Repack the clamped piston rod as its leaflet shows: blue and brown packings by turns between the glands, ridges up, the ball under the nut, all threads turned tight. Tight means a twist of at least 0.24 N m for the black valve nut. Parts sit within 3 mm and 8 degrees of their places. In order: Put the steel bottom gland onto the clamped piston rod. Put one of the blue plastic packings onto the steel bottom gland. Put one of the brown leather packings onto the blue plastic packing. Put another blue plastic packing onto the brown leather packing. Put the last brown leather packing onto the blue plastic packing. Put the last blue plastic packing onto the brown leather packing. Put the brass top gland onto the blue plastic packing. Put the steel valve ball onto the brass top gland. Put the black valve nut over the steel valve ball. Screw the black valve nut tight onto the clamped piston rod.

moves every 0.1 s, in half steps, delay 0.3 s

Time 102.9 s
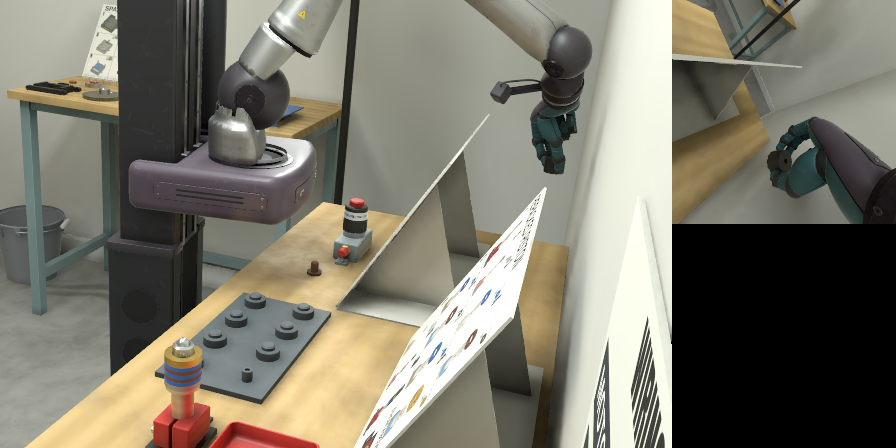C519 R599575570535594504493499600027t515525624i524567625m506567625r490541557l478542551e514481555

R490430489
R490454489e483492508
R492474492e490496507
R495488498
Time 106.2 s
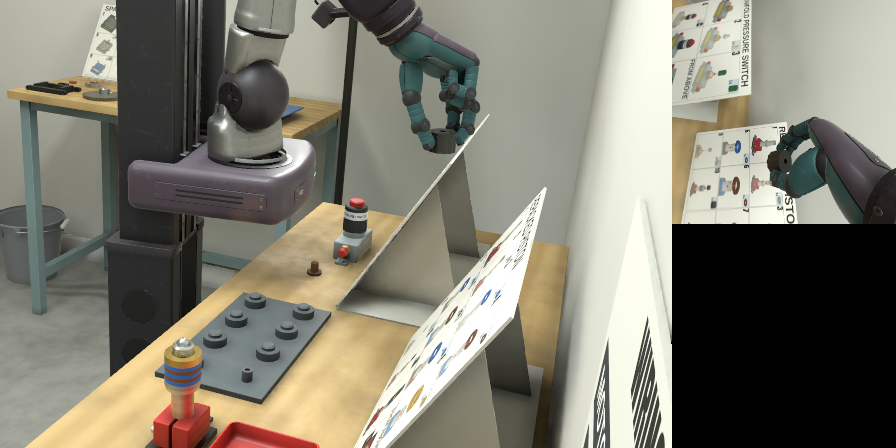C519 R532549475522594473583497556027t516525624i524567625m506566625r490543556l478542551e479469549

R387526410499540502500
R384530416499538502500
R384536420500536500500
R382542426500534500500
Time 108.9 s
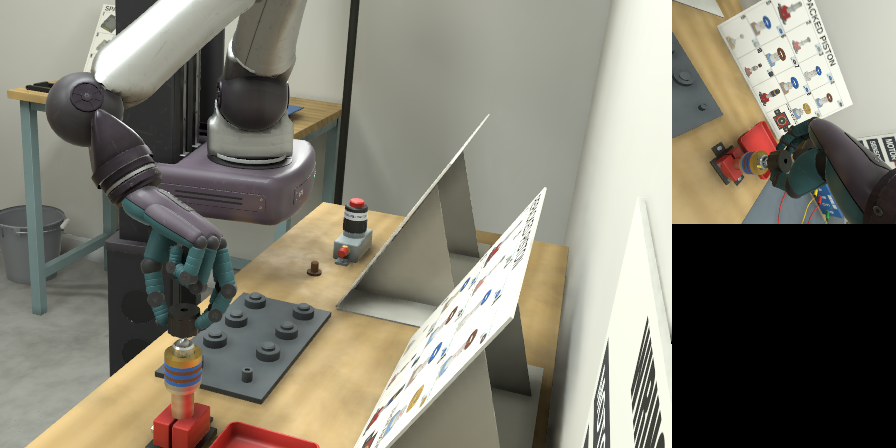C519 R466592431501594467600498498027t515525624i524567625m507567625r490543556l478542551e484492499

hold
R498504504
R498508505
R498514505
R498516504
R499518502
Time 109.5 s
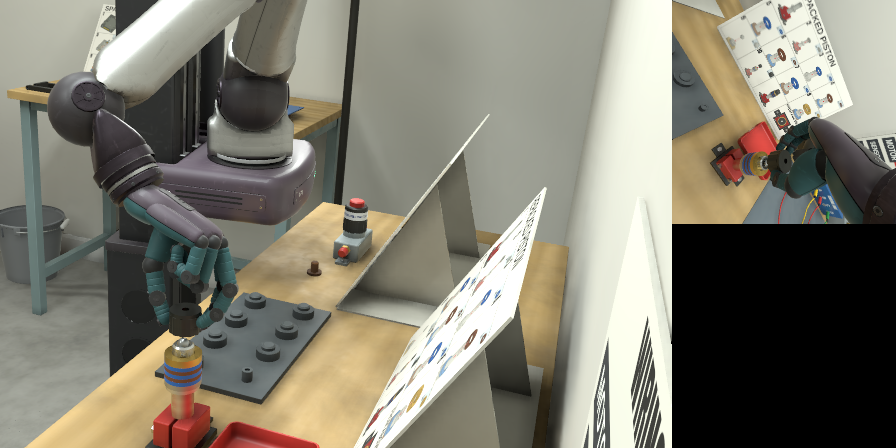C519 R466592431501594467600498498027t515525624i524567625m507567625r490543556l478542551e484492499

R499518502
R499518502
R501516503
R501512503
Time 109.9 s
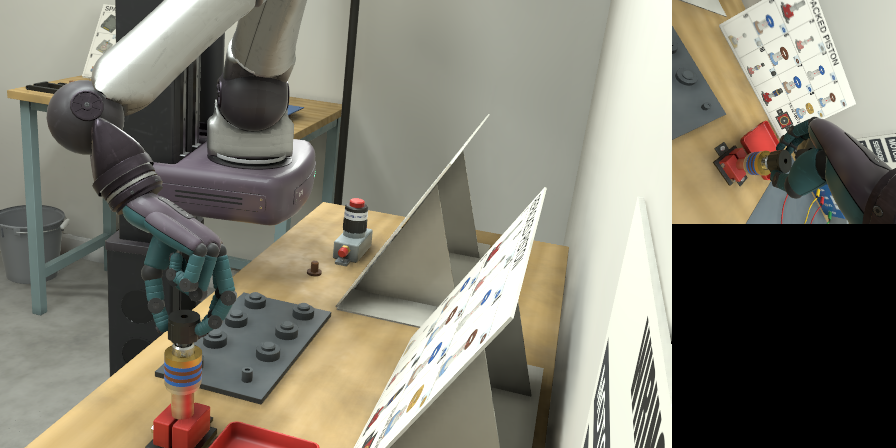C519 R466595432501594467600498498027t515525624i524567625m507567625r490543556l478542551e484493498

R501508503
hold
Rt502519495
hold
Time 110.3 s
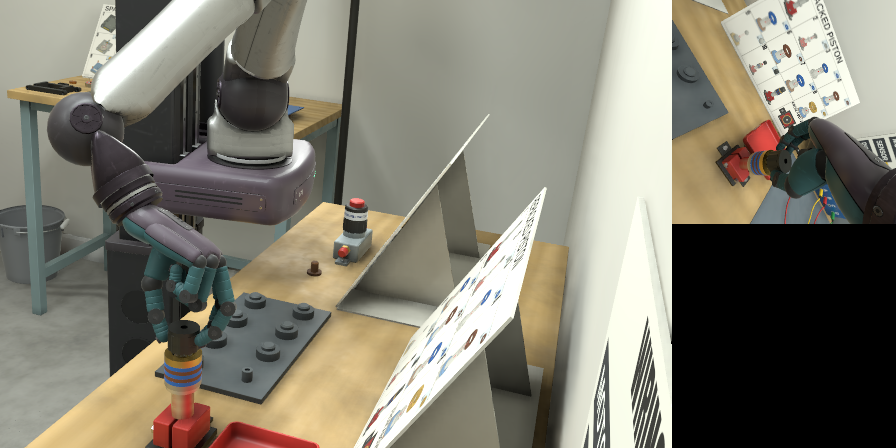C519 R466598432501594467600498498027t515525624i524567625m507567625r490543556l478542551e484494496

hold
R501500503500518500500e513496506
R501500503500534500500
R504500502500546500500
R504500502500552500500
R504500502500552500500
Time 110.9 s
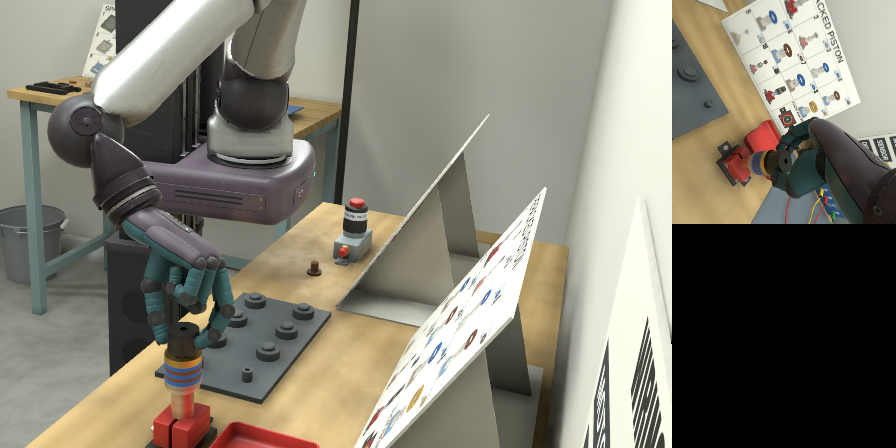C519 R466598432501594467600498496027t515525624i524567625m507567625r490543556l478542551e484494496

R504500502500554500500
R502500501500554500500
R502500501500554500500
R502500501500554500500
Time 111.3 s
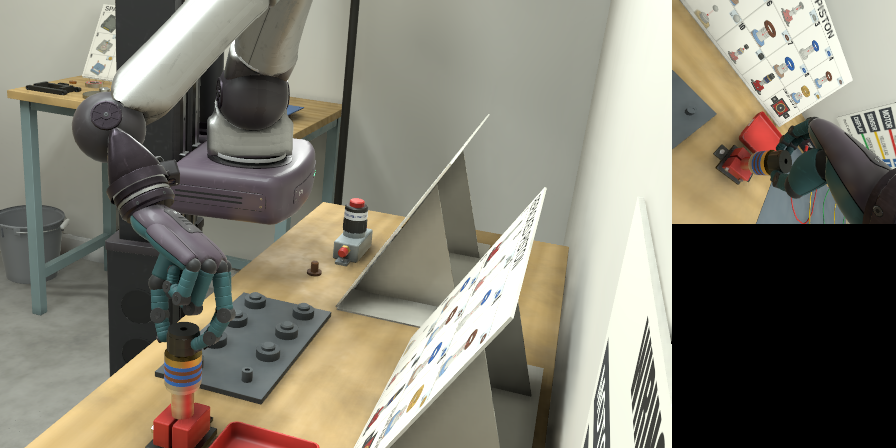C519 R466598432492594468596498471027t515525624i524567625m507567625r490543556l478542551e488491501

R502500501500550500500
R502500501500536500500t504519495i498491497m499490497
hold
hold
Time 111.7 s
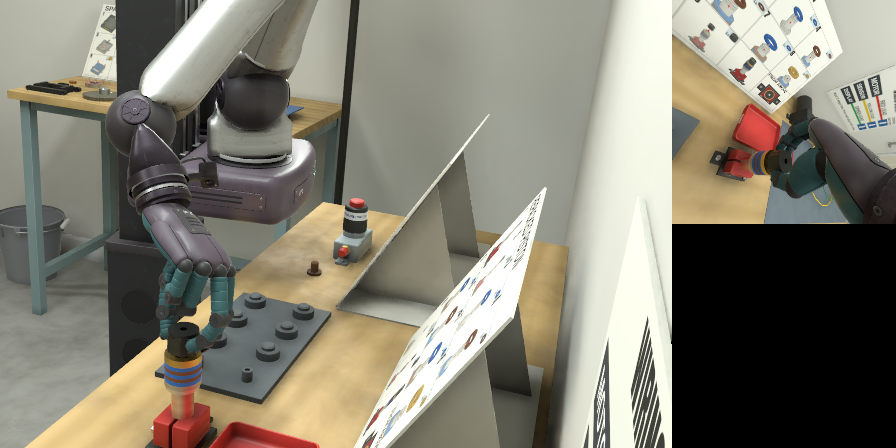C519 R466598432483595472583498444027t515525624i524567625m507567625r490543556l478542551e491488506

hold
hold
Rt503514496i499493498m500493497
R499498502t501505499i500498499m500498499
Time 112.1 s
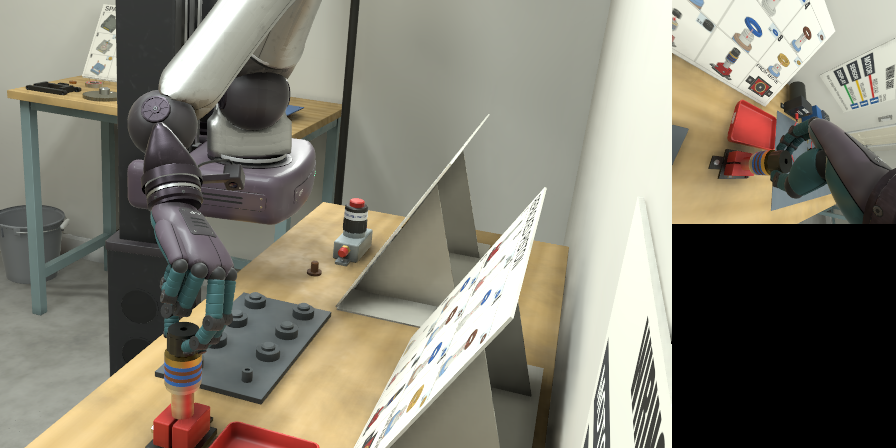C519 R466598431479595475573498432027t515525624i523567625m506566625r490543556l478542551e493487509

R500498500507490494500t500499500i500501500m500501500
R498496499514480489500t500497500i500503500m500503500
R496496498520470485500t500495500i500505500m500505500
R496496498524468485500t500492500i500509501m500511500r500498504l500499504
R496498498526466485500t500493500m500509500r500499504l500499503
